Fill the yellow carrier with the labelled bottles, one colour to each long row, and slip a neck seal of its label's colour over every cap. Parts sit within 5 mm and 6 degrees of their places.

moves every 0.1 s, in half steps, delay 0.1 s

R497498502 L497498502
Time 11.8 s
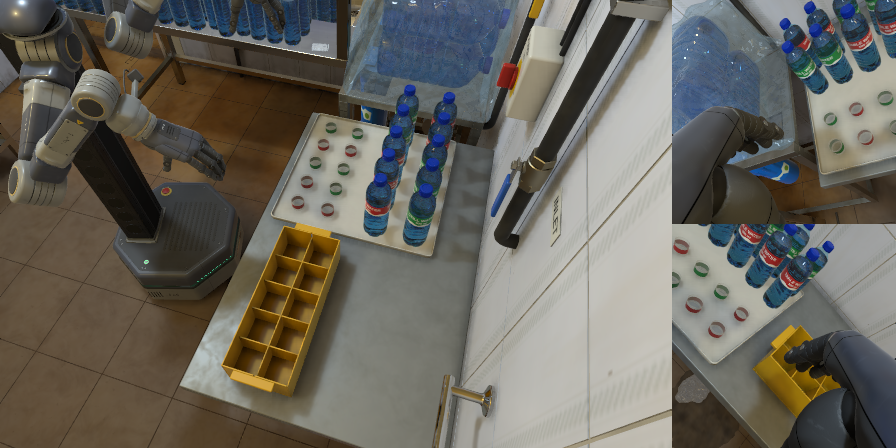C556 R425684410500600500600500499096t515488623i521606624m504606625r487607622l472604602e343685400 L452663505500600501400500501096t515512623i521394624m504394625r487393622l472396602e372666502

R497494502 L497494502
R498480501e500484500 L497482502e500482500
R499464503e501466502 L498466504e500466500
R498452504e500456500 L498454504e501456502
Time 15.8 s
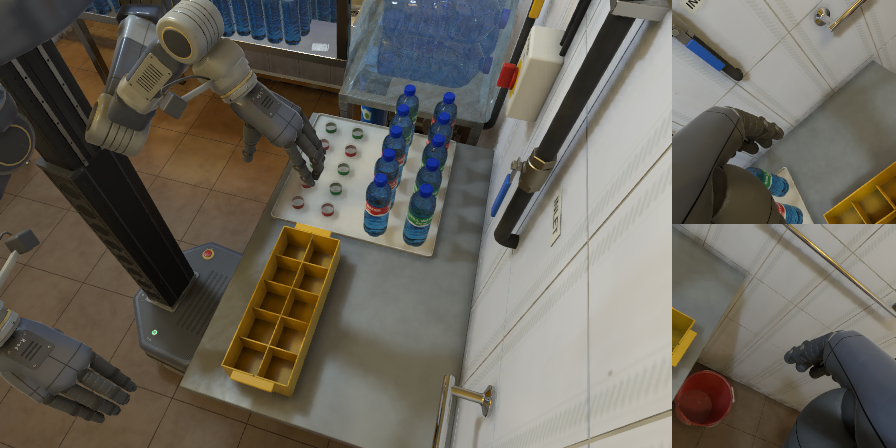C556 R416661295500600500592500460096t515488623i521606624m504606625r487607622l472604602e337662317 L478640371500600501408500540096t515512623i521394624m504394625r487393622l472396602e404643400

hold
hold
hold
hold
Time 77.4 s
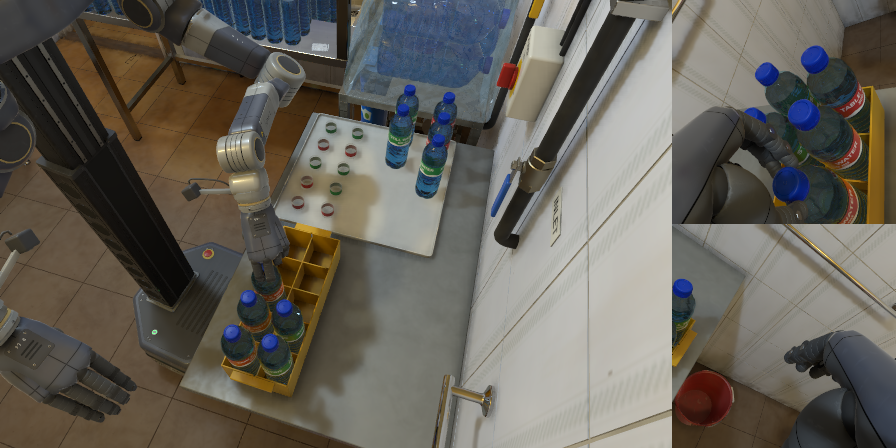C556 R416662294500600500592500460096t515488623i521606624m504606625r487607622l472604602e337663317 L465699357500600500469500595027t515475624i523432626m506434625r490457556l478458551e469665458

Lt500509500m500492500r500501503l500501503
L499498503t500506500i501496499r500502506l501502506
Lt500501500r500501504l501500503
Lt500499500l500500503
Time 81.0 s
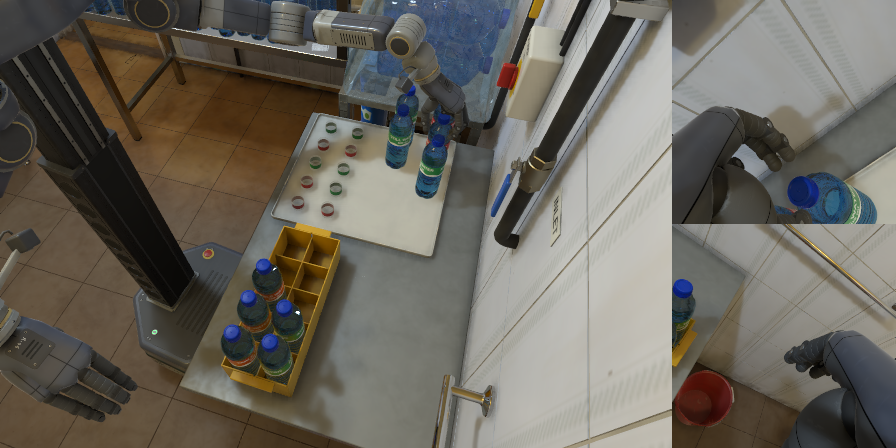C556 R416662294500600500592500460096t515488623i521606624m504606625r487607622l472604602e337663317 L563691444500600500406500533043t515483624i524424625m506425625r490459565l479460559e474654494

L499502503500500500500
hold
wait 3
L497498499
hold
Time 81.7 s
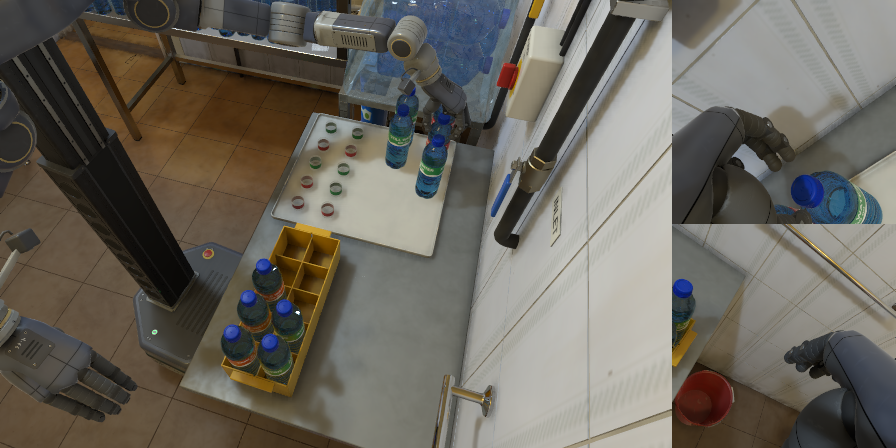C556 R416662294500600500592500460096t515488623i521606624m504606625r487607622l472604602e337663317 L564692445500600500405500532043t515483624i524424625m506425625r490459565l479460559e474654494

hold
hold
L498506501
L497516502
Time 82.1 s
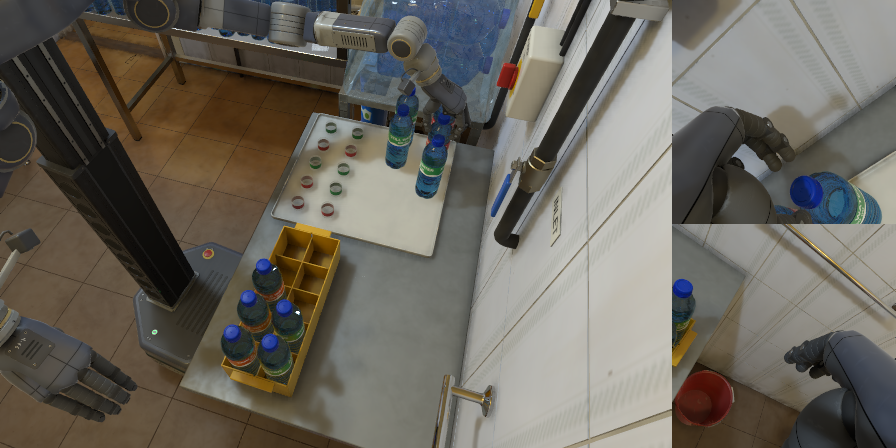C556 R416662294500600500592500460096t515488623i521606624m504606625r487607622l472604602e337663317 L564692444500600500405500532043t515483624i524424625m506425625r490459565l479460559e474654494

L497524502
L499526503e497506499
L499524503e499504498
L498518504t500496500i500504500m500504500
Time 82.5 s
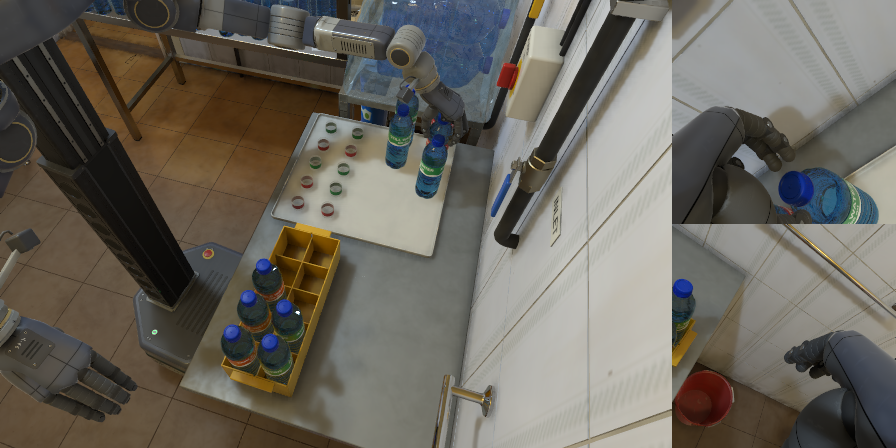C556 R416662294500600500592500460096t515488623i521606624m504606625r487607622l472604602e337663317 L564697444500600500405500532043t515483624i524424625m506425625r490459565l479460559e473656494

L497510502t500488500i500512500m500512500
L498504501t500488500m500512500
Lt500489500i500510500m500507500
Lt500500499i499500500m500501500
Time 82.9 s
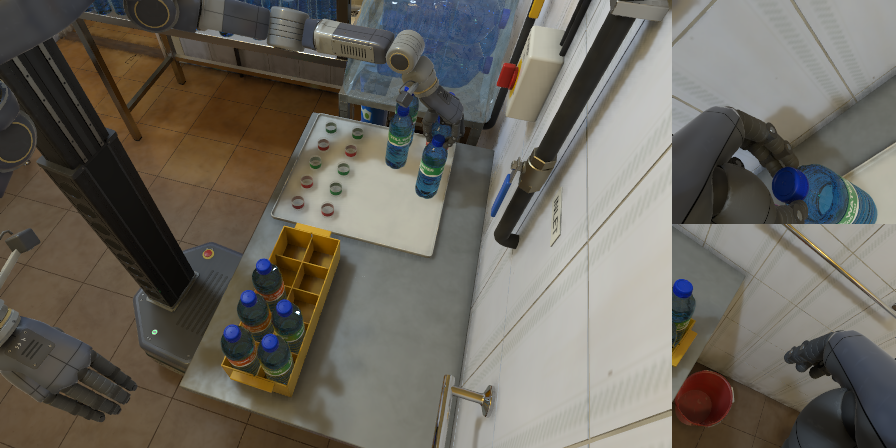C556 R416661294500600500592500460096t515488623i521606624m504606625r487607622l472604602e337663317 L564699444500600500405500532025t515474625i524434625m506434626r490459565l479460559e472657493

Lt502482494i498507497m500508496r500500499l500500499
Lt504466486i497515494m499516492r500500497l500500497
Lt506456478i497522491m499522489
L497496502r500500497
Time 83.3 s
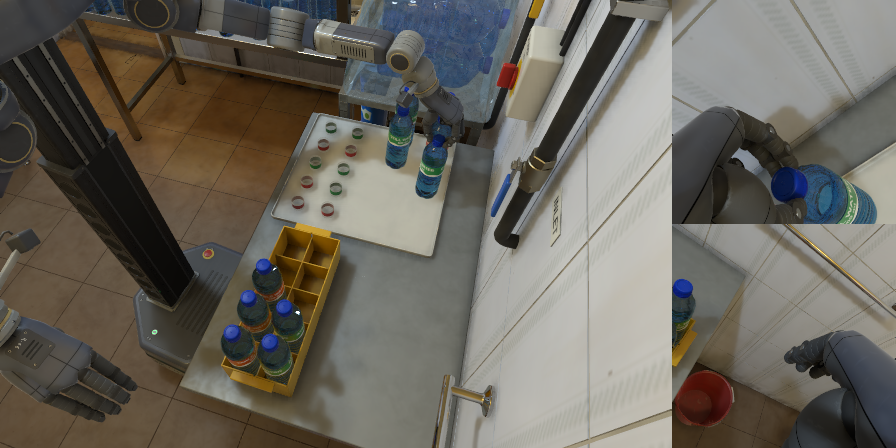C556 R416662294500600500592500460096t515488623i521606624m504606625r487607622l472604602e337663317 L564700444500600500405500532022t516472624i523435625m506435625r490459563l478460557e473657493

L497492502i497522491m499523489r500500497l501499498
L499484503t504458478l501499498
L498464501t504458479r500499497l501499498
L496444500t503459480m503520490l500500498
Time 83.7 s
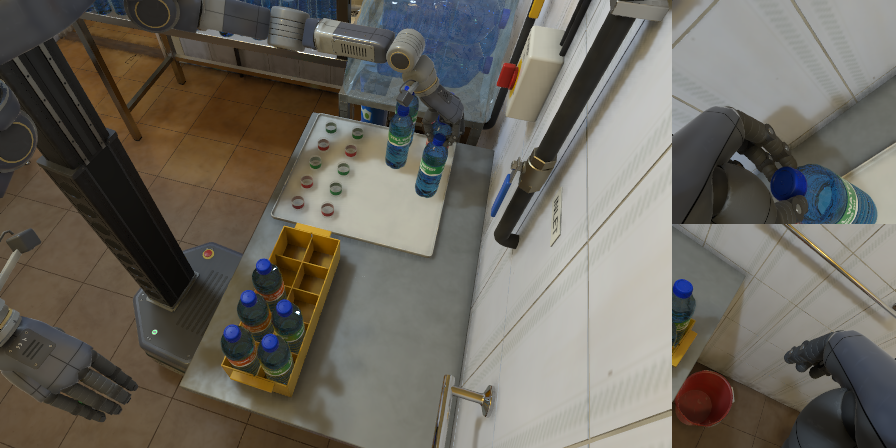C556 R416662294500600500592500460096t515488623i521606624m504606625r487607622l472604602e337663317 L564698445500600500405499532020t517471624i522435625m501437625r490459560l479459555e473657494

L490424494t502460480i499522492r500499497l500500498
L485412486500504500500t502461481m503518491l500500498
L470416469500510500500t501463483i498520493m502517492r500499498l500499498e512466500
L454430453500514500500t502465485i496518494e509474499
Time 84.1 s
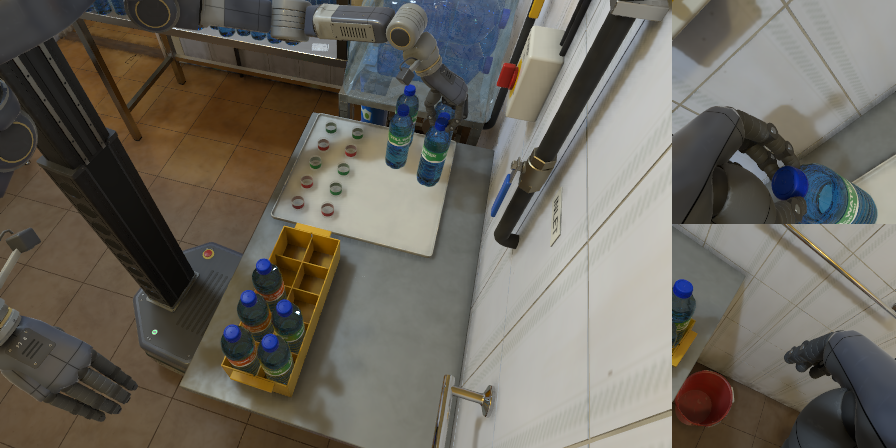C556 R416661294500600500592500460096t515488623i521606624m504606625r487607622l472604602e337663317 L562682442500600500406500534020t515471624i525436625m504436625r490458557l478459552e474652494

L442454439500516500500t502467486i496517494m501517492r500499499e504490495
L433476428500518500500t504469487i496516494m500517492e503502489
L427490422501520502500t504470488m500516492e502510483
L426494420499522503500t504472489i497515495m500516493e501510481
